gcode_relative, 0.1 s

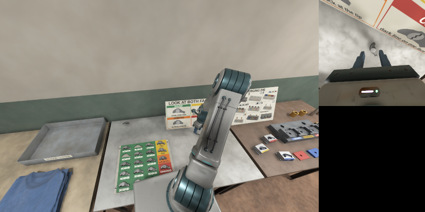R 427 -282 52, 0 0 -100, 39 -92 0, 42. Base. Camera 4 130 787, 71 -18 -68, -24 -97 0

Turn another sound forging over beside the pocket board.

G4 P0
